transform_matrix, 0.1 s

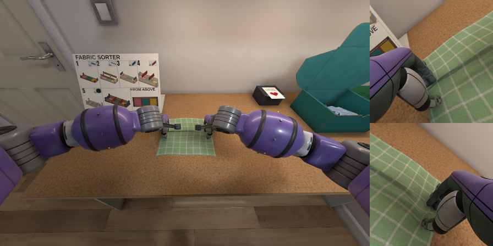R 552 -105 15, 1 1 -100, 100 1 1, 26, tips 15 28 124, 21 69 126, 4 69 125, -13 69 121. L 555 90 15, 1 0 -100, -100 -1 -1, 26, tips 15 -28 124, 21 -68 126, 4 -69 126, -13 -69 122. Base. Head 0 46. Camera 186 0 463, 70 0 -72, 0 -100 0
right matrix: -0.013 1.000 0.013 0.552 1.000 0.013 0.007 -0.105 0.006 0.014 -1.000 0.015; gripper: 0.026; thumb: 0.015 0.028 0.124; index: 0.021 0.069 0.126; middle: 0.004 0.069 0.125; ring: -0.013 0.069 0.121
left matrix: 0.009 -1.000 0.015 0.555 -1.000 -0.009 -0.001 0.090 0.001 -0.015 -1.000 0.015; gripper: 0.026; thumb: 0.015 -0.028 0.124; index: 0.021 -0.068 0.126; middle: 0.004 -0.069 0.126; ring: -0.013 -0.069 0.122
base: 0.000 0.000 0.000
head: 0.000 0.801

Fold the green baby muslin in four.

right matrix: -0.013 1.000 0.010 0.551 1.000 0.013 0.006 -0.106 0.006 0.010 -1.000 0.012; gripper: 0.017; thumb: 0.015 0.035 0.123; index: 0.021 0.064 0.125; middle: 0.004 0.066 0.124; ring: -0.013 0.063 0.121
left matrix: 0.008 -1.000 0.010 0.553 -1.000 -0.008 0.001 0.090 0.000 -0.010 -1.000 0.012; gripper: 0.030; thumb: 0.015 -0.024 0.125; index: 0.022 -0.068 0.126; middle: 0.004 -0.068 0.126; ring: -0.013 -0.068 0.122
head: 0.000 0.804
